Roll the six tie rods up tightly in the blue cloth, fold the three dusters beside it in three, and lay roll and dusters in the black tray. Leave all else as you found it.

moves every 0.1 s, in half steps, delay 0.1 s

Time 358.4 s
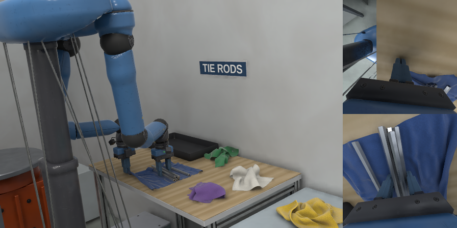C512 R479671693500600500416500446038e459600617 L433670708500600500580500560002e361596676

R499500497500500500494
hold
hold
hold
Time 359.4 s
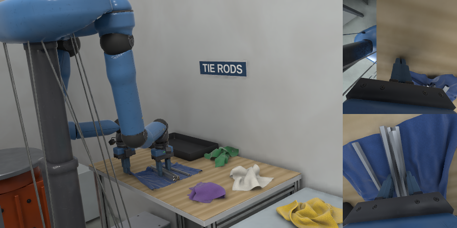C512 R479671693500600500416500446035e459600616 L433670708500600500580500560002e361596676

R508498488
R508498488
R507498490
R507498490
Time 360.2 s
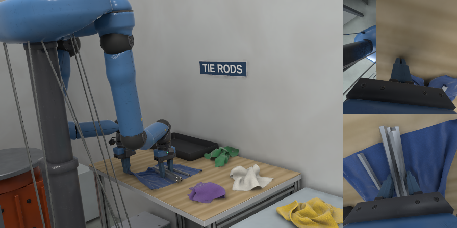C512 R482671688500600500416500446035e458601613 L433670708500600500580500560002e361596676

hold
hold
hold
hold
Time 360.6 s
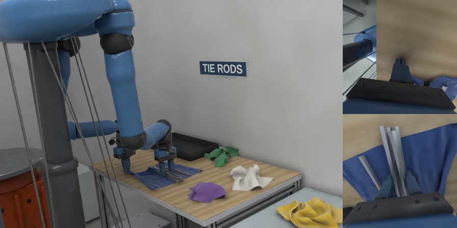C512 R483671687500600500416500446035e458601612 L433670708500600500580500560002e361596676

hold
hold
hold
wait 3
R502496495
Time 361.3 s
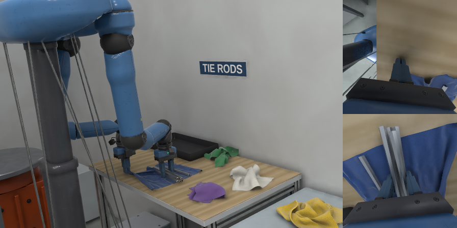C512 R483671687500600500416500446035e458601612 L433670708500600500580500560002e361596676

R504492491
R507492490
R507492490500500500505
R507492490
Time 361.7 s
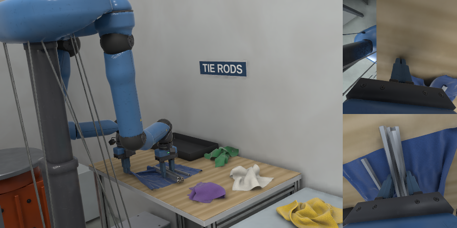C512 R484670685500600500416500446035e458601611 L433670708500600500580500560002e361596676

R506492492
R506492492
R506492492
R503494493
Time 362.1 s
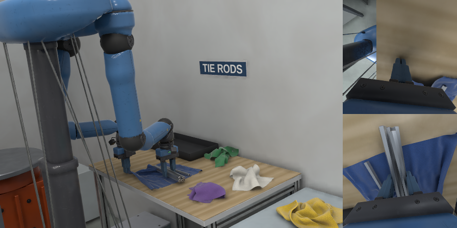C512 R485669683500600500416500446035e458601609 L433670708500600500580500560002e361596676

hold
hold
hold
hold
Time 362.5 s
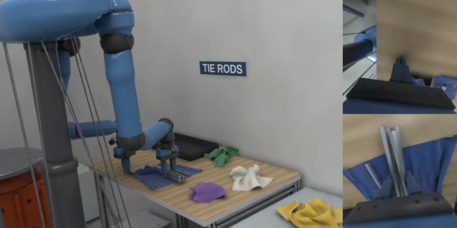C512 R486669683500600500416500446035e457601609 L433670708500600500580500560002e361596676

hold
hold
R490494502
R480490506
R475488507
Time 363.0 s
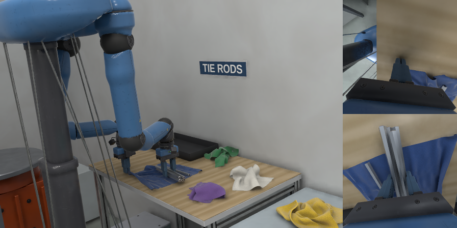C512 R485668683500600500416500446035e457601609 L433670708500600500580500560002e361596676

R475490507
R473492508
R472494509
R472496509
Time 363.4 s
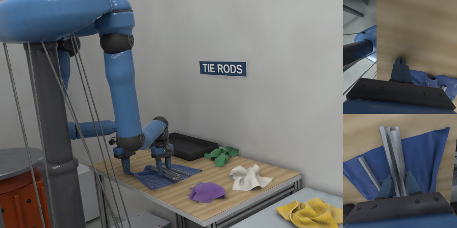C512 R479667685500600500416500446035e457601608 L433670708500600500580500560002e361596676

R470498509
R470500509
R470500509
R472500509
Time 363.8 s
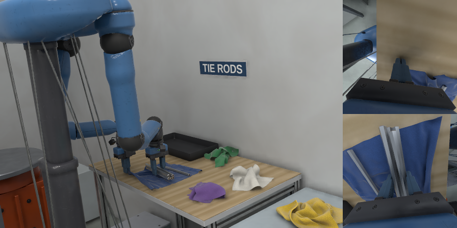C512 R473667687500600500416500446035e456601609 L433670708500600500580500560002e361596676

R473502508
R481506504
R490510502
R497510501
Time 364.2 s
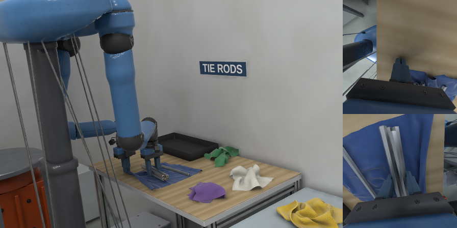C512 R467668688500600500416500446035e456601610 L433670708500600500580500560002e361596676

R498510499
R498510499
R500510500
R500504500
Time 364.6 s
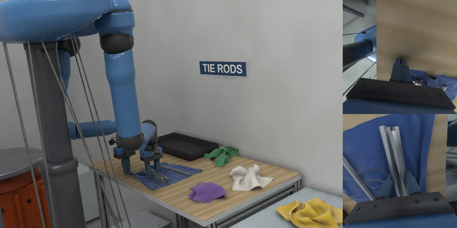C512 R467671688500600500416500446035e456601610 L433670708500600500580500560002e361596676

R499502497498500499509
hold
R501502498500500500510
hold
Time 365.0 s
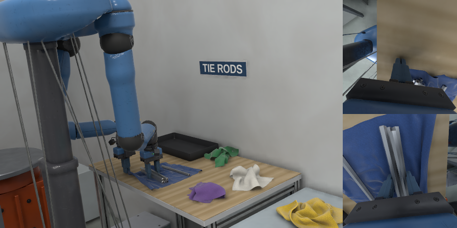C512 R467671688500600500416500446035e456601610 L433670708500600500580500560002e361596676

hold
R500498500498500499495
hold
hold
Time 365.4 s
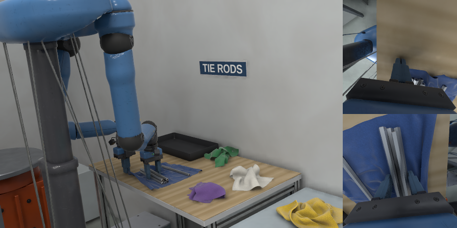C512 R467671688500600500416500446045e456601610 L433670708500600500580500560002e361596676

hold
hold
hold
hold
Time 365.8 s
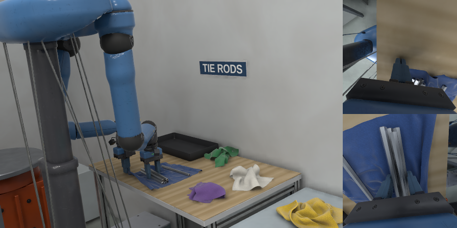C512 R467671688501600499416500446040e456601610 L433670708500600500580500560002e361596676

R500500500500500500503
hold
R500500500500500500506
hold
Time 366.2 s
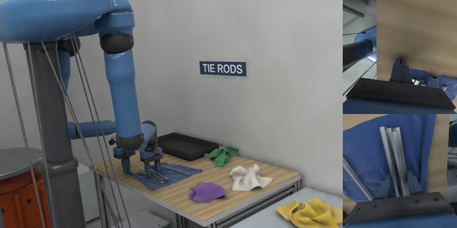C512 R467671688501600499416500446040e456601610 L433670708500600500580500560002e361596676

hold
hold
R500500500500500500503
hold
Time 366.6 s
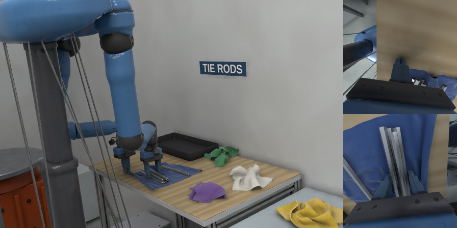C512 R467671688501600499416500446046e456601610 L433670708500600500580500560002e361596676

R500500500500500500504
hold
R500498500500500500505
hold
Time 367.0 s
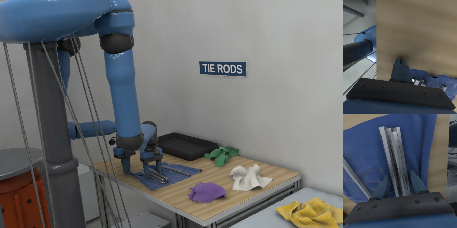C512 R467671688501600499416500446053e456601610 L433670708500600500580500560002e361596676

hold
hold
R498486499
R500472500
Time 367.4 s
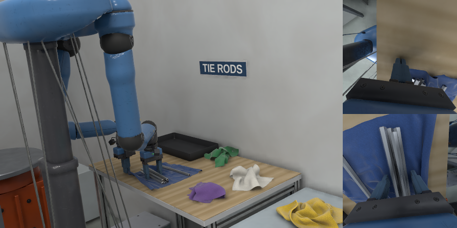C512 R467671688501600499416500446058e456601610 L433670708500600500580500560002e361596676

R504466502
R509468504500500500492
R527480514500496500500
R546492525500492500484
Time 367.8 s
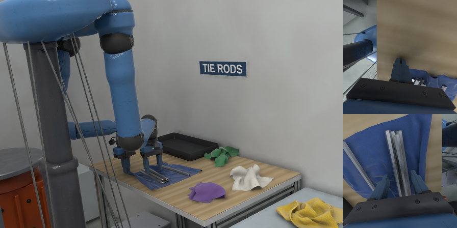C512 R468665689501600500416500446058e456601610 L433670708500600500580500560002e361596676

R555498529500490500500
R559500530500490500492
R561502531500492500500
R557502530500492500494
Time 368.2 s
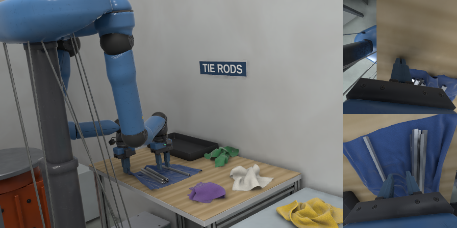C512 R481664696500600500420500440034e459600618 L433670708500600500580500560002e361596676

R550506526500492500500
R541510521501492498500
R525516513
R511522505
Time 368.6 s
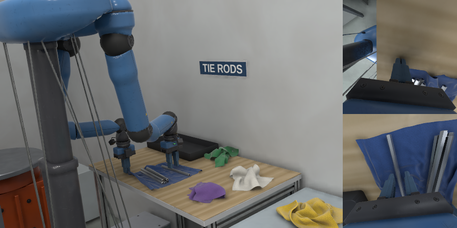C512 R491666701500600500424500435028e464598626 L433670708500600500580500560002e361596676

R504524502500500500500
R500524500
R498514499
hold
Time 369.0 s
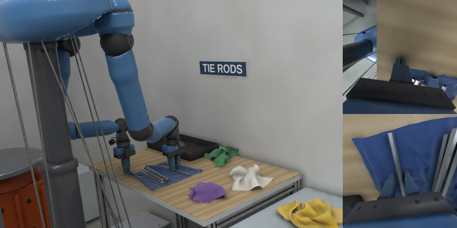C512 R492671701500600499424500435028e465597628 L433670708500600500580500560002e361596676

hold
R500500500500500500490
hold
hold
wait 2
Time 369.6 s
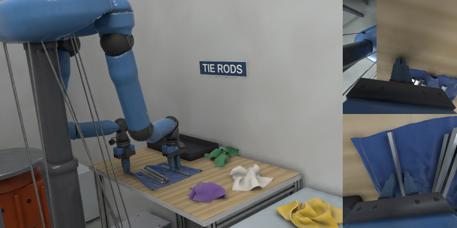C512 R492671702500600500424500435018e465597628 L433670708500600500580500560002e361596676

hold
R500498500500500500492
hold
hold
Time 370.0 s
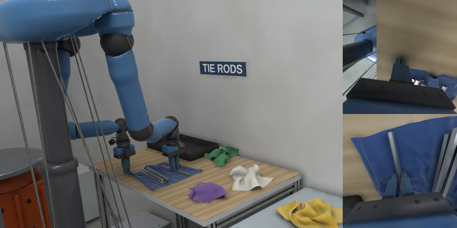C512 R492671702500600500424500435013e465597628 L433670708500600500580500560002e361596676

R500500500500500500495
hold
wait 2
R500498500
R498486499
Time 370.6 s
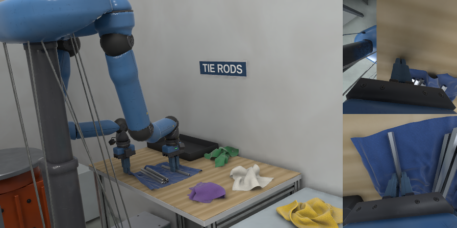C512 R492671702500600500424500435013e465597628 L433670708500600500580500560002e361596676

R496474498
R493470497
R489472495
R481476494500506500500
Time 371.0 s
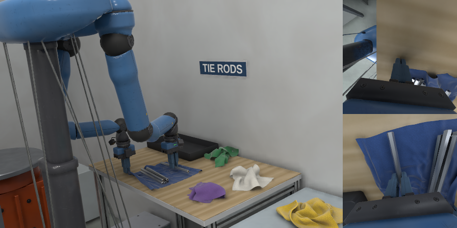C512 R491666701500600500424500435013e464598627 L433670708500600500580500560002e361596676

R473480492500510500500
R467486490500512500500
R465490491500512500500
R465492491500512500500
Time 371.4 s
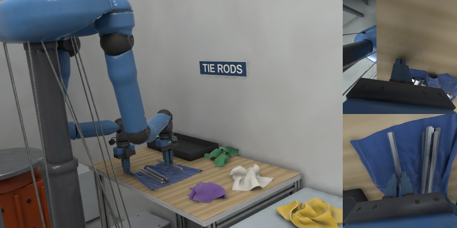C512 R485662699501600500419500441013e462599623 L433670708500600500580500560002e361596676

R469494491500510500500
R483496495499506502500
hold
hold
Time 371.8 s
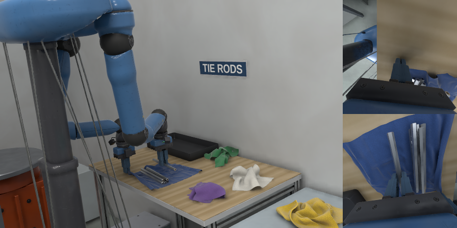C512 R479661698500600500416500446013e460599621 L433670708500600500580500560002e361596676

R489500491
R475500482
R470500478
R469498475
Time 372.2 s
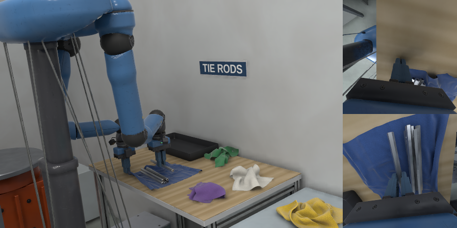C512 R476661695500600500416500446013e459600618 L433670708500600500580500560002e361596676

R469500475
R472502479
R477504483
R484508486
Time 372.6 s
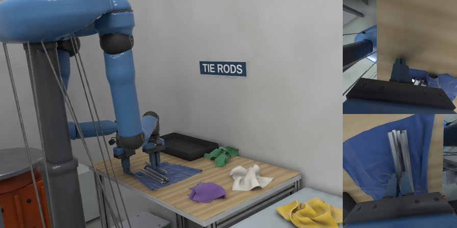C512 R470661690500600500416500446013e457601612 L433670707500600500580500560002e361596676

R489508491
R490508493
hold
R498502499
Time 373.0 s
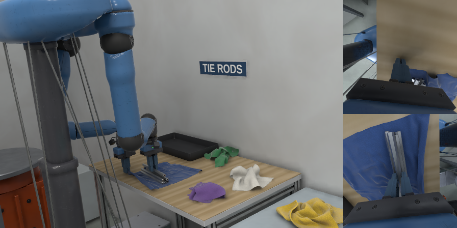C512 R467663688500600499416500446013e456601610 L433670708500600500580500560002e361596676

hold
hold
R500502500
R500504500
R500504500
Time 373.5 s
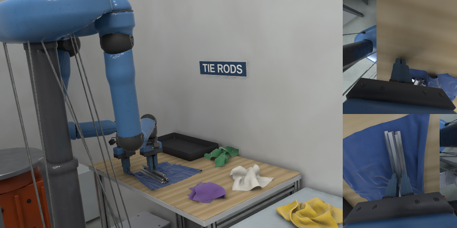C512 R467664688500600499416500446013e456601610 L433670708500600500580500560002e361596676

R500506500
R500506500
R500504500
R500502500
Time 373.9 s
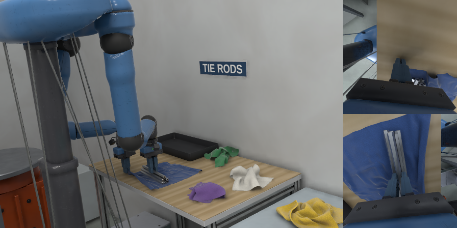C512 R467665688500600499416500446013e456601610 L433670708500600500580500560002e361596676

R500500500500500500510
hold
hold
hold
R501500498501500498504
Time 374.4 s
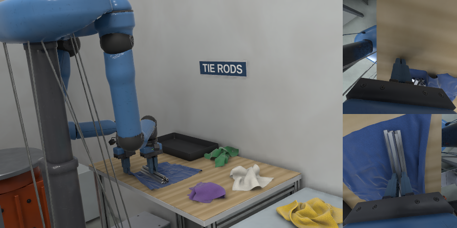C512 R467665688500600499416500446013e456601610 L433670708500600500580500560002e361596676

hold
R500500500
hold
hold
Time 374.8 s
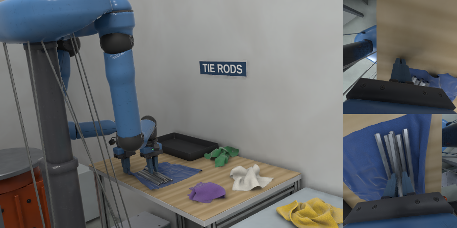C512 R467666688501600500416500446017e456601609 L433670708500600500580500560002e361596676

hold
R500500500500500500504
hold
hold
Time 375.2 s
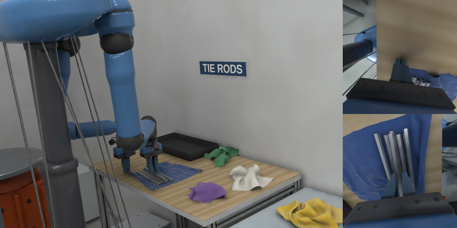C512 R467666688501600500416500446017e456601610 L433670708500600500580500560002e361596676

hold
hold
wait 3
R500486500
R501474498
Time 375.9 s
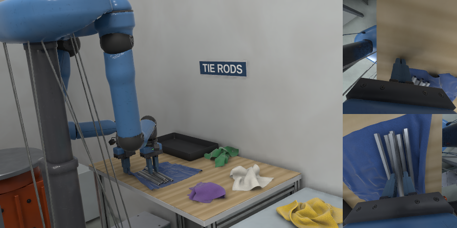C512 R467666688501600500416500446021e456601610 L433670708500600500580500560002e361596676

R500472496
R500474489499500502503
R504482471499498502500
R507492455500496500504
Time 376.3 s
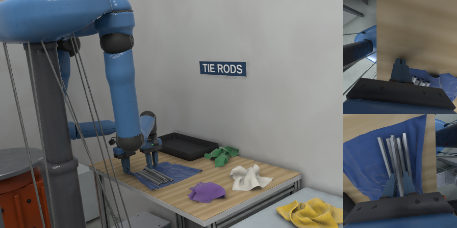C512 R467659687500600500416500446021e456601608 L433670708500600500580500560002e361596676

R508500447500496500500
R510502443500496500500
R511502441500496500500
R511502441500496500504
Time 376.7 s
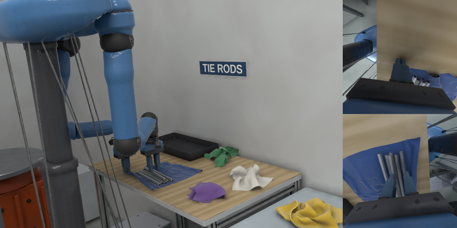C512 R470659674500600500418500443025e454601598 L433670707500600500580500560002e361596676

R510502443500496500500
R509502445498496499500
R508502449498496499500
R505502459
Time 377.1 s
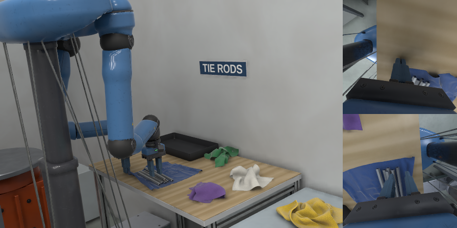C512 R472659662500600500419500441029e451599586 L433670708500600500580500560002e361596676

R503502477501498498500
hold
hold
hold
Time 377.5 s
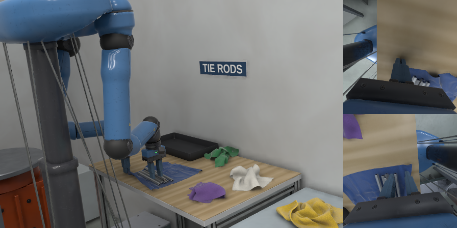C512 R472660658501600500420501440029e448598581 L433670707500600500580500560002e361596676

R500498500
R499500497
R490512489
R480524480
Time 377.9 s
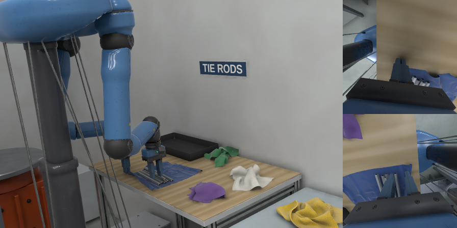C512 R472660658501600500420500440029e449598581 L433670708500600500580500560002e361596676

R477530477
R477532477
R483526484
R491522491
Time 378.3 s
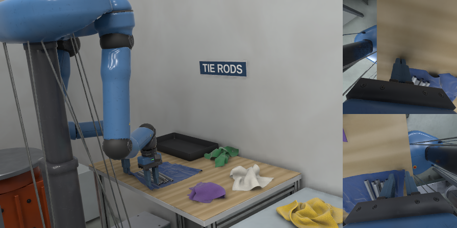C512 R467667652501600500420500440029e449597576 L433670707500600500580500560002e361596676

R496518498
R498516499
R500516500
R500516500
